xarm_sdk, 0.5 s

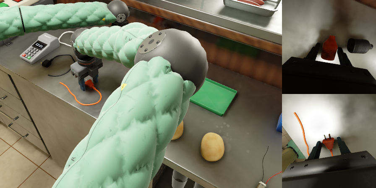R 805 217 14, 2 10 -99, 99 -15 0, 52. L 1062 224 18, 21 1 -98, 5 -100 0, 58. Camera 321 -343 698, 58 38 -72, 55 -84 0
right.set_servo_cartesian([805.0, 217.1, 14.2, 180.0, -6.1, 81.1])
right.set_gripper_position(400)
left.set_servo_cartesian([1062.2, 223.6, 17.6, 179.8, -12.0, 3.0])
left.set_gripper_position(450)

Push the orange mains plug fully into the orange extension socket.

right.set_servo_cartesian([805.1, 216.7, 13.6, 180.1, -6.0, 81.1])
right.set_gripper_position(11)
left.set_servo_cartesian([1062.3, 223.2, 17.3, 180.0, -11.7, 3.4])
left.set_gripper_position(176)
